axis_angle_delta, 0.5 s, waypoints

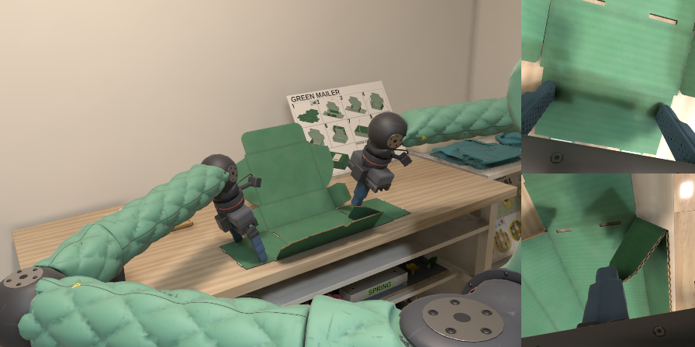R 701 -164 79, 37 10 -92, -93 2 -37, 0. L 757 122 17, 0 -31 -95, -100 0 0, 110. Base. Camera -189 614 566, 82 -46 -33, -51 -86 -5

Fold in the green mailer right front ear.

right position: 3.9 -6.2 1.9; rotation: -0.19 0.10 0.98 30.8; gripper: 5.0
left position: -0.1 -0.2 -1.4; rotation: 0.16 -0.02 -0.99 0.7
base: 0.0 0.0 0.0
